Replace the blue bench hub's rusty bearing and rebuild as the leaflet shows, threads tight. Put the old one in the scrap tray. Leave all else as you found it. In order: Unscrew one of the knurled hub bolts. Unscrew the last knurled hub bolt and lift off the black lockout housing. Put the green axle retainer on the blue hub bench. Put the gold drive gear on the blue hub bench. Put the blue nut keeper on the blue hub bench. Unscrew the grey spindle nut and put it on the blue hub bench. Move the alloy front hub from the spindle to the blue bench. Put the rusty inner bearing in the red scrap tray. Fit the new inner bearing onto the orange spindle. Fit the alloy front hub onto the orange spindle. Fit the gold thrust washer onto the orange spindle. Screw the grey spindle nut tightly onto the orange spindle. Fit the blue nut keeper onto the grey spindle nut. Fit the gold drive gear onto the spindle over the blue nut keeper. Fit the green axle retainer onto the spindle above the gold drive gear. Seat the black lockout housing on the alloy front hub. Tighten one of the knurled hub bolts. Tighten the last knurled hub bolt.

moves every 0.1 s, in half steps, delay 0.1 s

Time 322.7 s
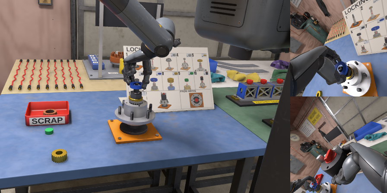C520 R598540511405526484484500599077t510501623i528592625m506595625r483595621e684486427 L502579485500600500576500435045t517487624i526426624m506426625r486457556e461479424

Ri499476499m499487499r501494500 L500520497
Ri499476499m499487499 L500512497t502488499m500507497e505506504
Ri499476499m499487499 L500512497e505506504
Ri499476499m499487499 L501508498e503504503
Ri499476499m499487499r501493501 Le502502501
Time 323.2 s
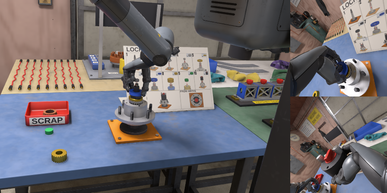C520 R598540511405526484484500599077t510501623i528592625m506595625r483595621e684486427 L502584485500600500576500435044t517487624i526426624m506426625r486457556e462483425

Ri499476499m499487499
Ri499476499m499487499
Ri499476499m499487499r501494500 Lt501489499i500504500
Ri499476499m499487499 Lt501495500i500502500m500503500
Ri499476499m499487499 L500500497t500501500i500500499m500500501
Ri499476499m499487499 L500494497i500499500m500499500
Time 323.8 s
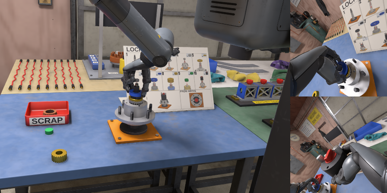C520 R598540511405526484484500599077t510501623i528592625m506595625r483595621e684486427 L502585485500600500576500435045t517487624i526426625m506426624r486457556e463484425

Ri499476499m499487499r501493501 L500486497t500502500i500498500m500499500
Ri499476499m499487499 L501472498t500502500i500498500m500498499
Ri499476499m499487499 L500454497t500504500i500497500m500497499e493466496
Ri499476499m499487499r501494500 L500444497t500508500i501490500m500489500r500502504
Ri499476499m499487499 L498442496t500505500r500503506
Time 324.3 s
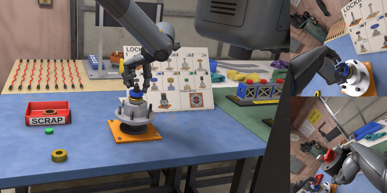C520 R598540512405526484484500599077t510501623i528592625m506595625r483595621e684486427 L503579485500600500576500435051t517490624i526423624m506423624r486457556e461479424

Ri499476499m499487499 L486464486t500502500i501492500r500502507
Ri499476499m499487499 L469496469m500497500r500501506
Ri499476499m499487499r501493501 L452524452t500499500r500500505e471498463
Ri499476499m499487499 L441542440m500499500e470506454
Ri499476499m499487499 L436550433e468514445
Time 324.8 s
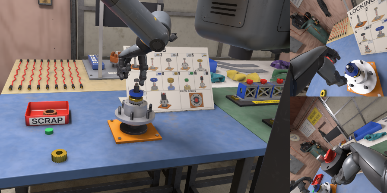C520 R598540512405526484484500599077t510501623i528592625m506595625r483595621e684486427 L497574480500600500576500435065t517494624i527413624m506413624r487460565e456474417

Ri499476499m499487499r501494500 L433554431e464528428
Ri499476499m499487499 L434552432e466540416
Ri499476499m499487499 L434554432e469540409
Ri499476499m499487499 L434552432e478534414
Ri499476499m499487499 L433552431e485530415
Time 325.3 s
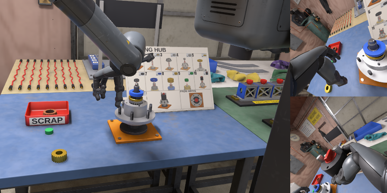C520 R598540511405526484484500599077t510501623i528592625m506595625r483595621e684486427 L479588462500600500576500435065t517494624i527413624m506413624r487459566e447482397

Ri499476499m499487499r501493501 L433554431e491520427
Ri499476499m499487499 L433554433e495518431
Ri499476499m499487499 L435552435e500520432
Ri499476499m499487499r501494500 L436550433e502516444
Ri499476499m499487499 L444544440e502508460
